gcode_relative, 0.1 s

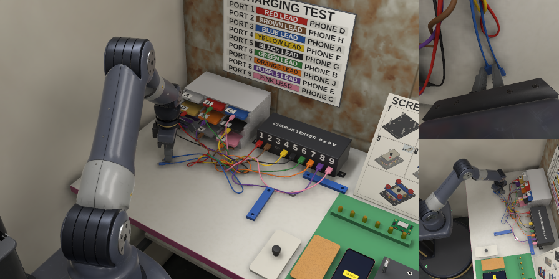R 543 214 17, -3 4 -100, -87 -49 1, 15. Base. Camera -325 -537 980, 65 44 -62, 55 -83 -2

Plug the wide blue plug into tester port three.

G91 G1 X0.0 Y0.0 Z0.0 A0.0 B0.0 C0.0 S0.1
